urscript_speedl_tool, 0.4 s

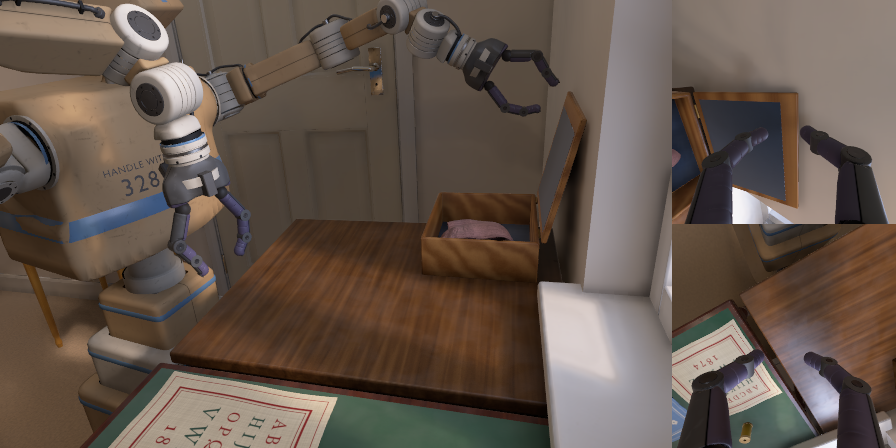R -198 307 641, 9 100 3, 72 -8 68, 46, tips 0 -31 146, 0 31 146. L 358 173 921, 82 50 -28, 48 -86 -16, 37, tips 0 27 146, 0 -26 147. Base. Camera 457, -4 39 92, 100 10 0

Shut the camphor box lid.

speedl(in_tool([0.000, 0.000, 0.000, 0.00, 0.00, 0.00]), a=5) # right
rq_move(163) # right
set_thumb([0.000, 0.000, 0.000]) # right
set_index([0.000, 0.000, 0.000]) # right
speedl(in_tool([-0.001, 0.003, 0.071, 0.00, 0.00, 0.00]), a=5) # left
rq_move(181) # left
set_thumb([0.000, 0.000, 0.000]) # left
set_index([0.000, 0.000, 0.000]) # left
set_base([0.000, 0.000, 0.000])
